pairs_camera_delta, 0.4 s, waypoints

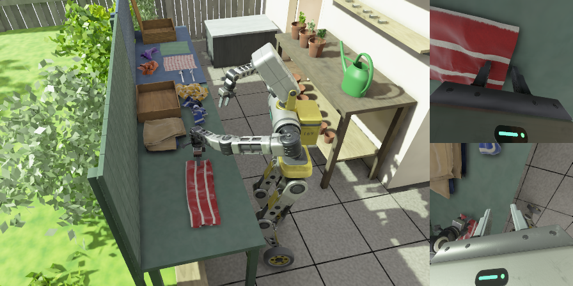R 53 -238 1895, -24 72 65, 76 -28 59, 40. L -97 108 1836, 3 81 58, -3 -58 81, 44. Base. Camera 2112, -3 -75 -66

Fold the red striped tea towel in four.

R: position x=+0 y=+0 z=+0 rotation rx=+0.0 ry=+0.0 rz=+0.0 | L: position x=+0 y=+4 z=+1 rotation rx=-0.1 ry=+0.0 rz=+0.0 grip=-5 | base forward=+0 left=+0 turn_left=+0.0
